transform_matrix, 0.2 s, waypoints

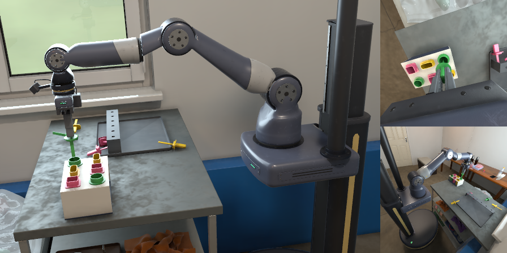R 710 -23 200, 0 1 -100, -1 -100 -1, 9. Base. Camera 588 1259 683, -17 -92 -36, -98 20 -4
matrix: 1.000 -0.006 -0.005 0.710 -0.006 -1.000 0.010 -0.023 -0.005 -0.010 -1.000 0.200; gripper: 0.009
base: 0.000 0.000 0.000

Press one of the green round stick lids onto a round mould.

matrix: 1.000 -0.011 0.002 0.710 -0.011 -1.000 0.004 -0.021 0.002 -0.004 -1.000 0.174; gripper: 0.000
